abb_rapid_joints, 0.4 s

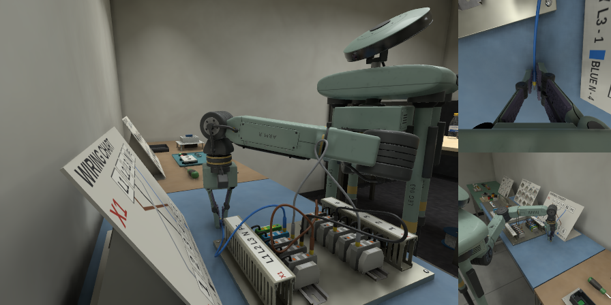R joints -30 102 81 95 77 98 -121, 719 -168 17, 0 0 -100, 82 -58 0, 7. Torso joints 554. Base. Camera 1086 265 307, -67 -72 -19, -73 68 -2
MoveAbsJ [-30.0,102.4,80.8,94.7,76.8,97.9,-121.3], vmax, fine, tool0;
g_MoveTo 6.6;
Set_torso [554.0];
Set_base [0.0,0.0,0.0];

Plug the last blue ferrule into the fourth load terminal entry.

MoveAbsJ [-29.9,102.8,80.5,94.4,76.4,98.2,-121.2], vmax, fine, tool0;
g_MoveTo 0.0;
